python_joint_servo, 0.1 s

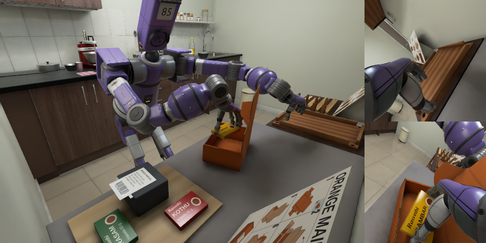R joints 98 6 -51 82 74 -87 -30, 520 103 872, 0 -3 -100, -2 100 -3, 96, tips 15 -15 122, 21 106 124, 4 105 125, -13 105 122. L joints 120 45 -92 65 34 -95 87, 638 481 871, -9 36 -93, -34 -89 -31, 63, tips 15 -8 124, 21 -86 126, 4 -86 125, -12 -86 122. Torso joints 307. Base. Camera 959 -481 1238, -71 56 -43, 62 78 0
right.servo_j([1.713, 0.110, -0.886, 1.426, 1.290, -1.520, -0.515])
right.gripper.move(0.096)
right.move_thumb(0.015, -0.015, 0.122)
right.move_index(0.021, 0.106, 0.124)
right.move_middle(0.004, 0.105, 0.125)
right.move_ring(-0.013, 0.105, 0.122)
left.servo_j([2.091, 0.789, -1.609, 1.137, 0.596, -1.666, 1.524])
left.gripper.move(0.063)
left.move_thumb(0.015, -0.008, 0.124)
left.move_index(0.021, -0.086, 0.126)
left.move_middle(0.004, -0.086, 0.125)
left.move_ring(-0.012, -0.086, 0.122)
torso.move(0.307)
base.move(0.000, 0.000, 0.000)

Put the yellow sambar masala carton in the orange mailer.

right.servo_j([1.680, 0.109, -0.902, 1.407, 1.263, -1.483, -0.535])
right.gripper.move(0.091)
right.move_thumb(0.015, 0.004, 0.127)
right.move_index(0.021, 0.097, 0.127)
right.move_middle(0.004, 0.099, 0.126)
right.move_ring(-0.012, 0.101, 0.122)
